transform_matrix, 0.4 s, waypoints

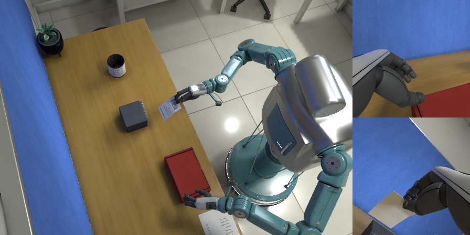R 541 -272 204, 86 5 -50, 50 3 87, 0, tips 15 43 124, 21 54 125, 4 55 125. L 613 143 161, 24 -65 -73, -97 -11 -22, 35, tips 15 -22 125, 21 -72 125, 4 -72 125. Base. Camera 860 402 1600, -18 -39 -90, -95 31 6
right matrix: -0.059 0.500 0.864 0.541 0.998 0.032 0.050 -0.272 -0.002 0.865 -0.501 0.204; gripper: 0.000; thumb: 0.015 0.043 0.124; index: 0.021 0.054 0.125; middle: 0.004 0.055 0.125
left matrix: -0.057 -0.970 0.237 0.613 -0.755 -0.114 -0.646 0.143 0.653 -0.215 -0.726 0.161; gripper: 0.035; thumb: 0.015 -0.022 0.125; index: 0.021 -0.072 0.125; middle: 0.004 -0.072 0.125
base: 0.000 0.000 0.000

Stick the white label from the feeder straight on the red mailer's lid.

right matrix: -0.068 0.500 0.863 0.556 0.998 0.036 0.057 -0.152 -0.002 0.865 -0.501 0.204; thumb: 0.016 0.052 0.120; index: 0.020 0.047 0.123; middle: 0.004 0.052 0.124
left matrix: -0.057 -0.970 0.237 0.613 -0.755 -0.113 -0.646 0.143 0.654 -0.216 -0.725 0.161; thumb: 0.015 -0.022 0.124; index: 0.021 -0.071 0.125
